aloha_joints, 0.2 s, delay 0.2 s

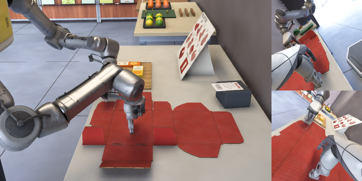R joints 33 26 -41 98 62 -70 -32, 579 -44 39, -1 2 -100, 14 99 2, 56, tips 10 1 134, 16 100 136, 7 47 81, -11 43 71. L joints 11 44 -32 119 70 -66 -42, 454 176 24, 1 -9 -100, -9 99 -9, 28, tips 15 -20 122, 17 -81 123, 7 -47 80, -11 -43 71. Torso joints 809. Base. Camera 653 -1010 627, -6 90 -43, 100 5 -3
[0.188, 0.762, -0.562, 2.079, 1.216, -1.157, -0.738, 0.27, 0.015, -0.020, 0.122, 0.017, -0.081, 0.123, 0.007, -0.047, 0.080, -0.011, -0.043, 0.071, 0.567, 0.455, -0.718, 1.710, 1.079, -1.216, -0.561, 0.54, 0.010, 0.001, 0.134, 0.016, 0.100, 0.136, 0.007, 0.047, 0.081, -0.011, 0.043, 0.071, 0.809, 0.000, 0.000, 0.000]

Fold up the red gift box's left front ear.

[0.191, 0.761, -0.563, 2.074, 1.218, -1.158, -0.740, 0.27, 0.015, -0.020, 0.122, 0.017, -0.081, 0.123, 0.007, -0.047, 0.079, -0.011, -0.043, 0.070, 0.547, 0.433, -0.740, 1.635, 1.067, -1.158, -0.621, 0.54, 0.011, 0.002, 0.134, 0.016, 0.100, 0.136, 0.007, 0.047, 0.081, -0.011, 0.044, 0.071, 0.809, 0.000, 0.000, 0.000]
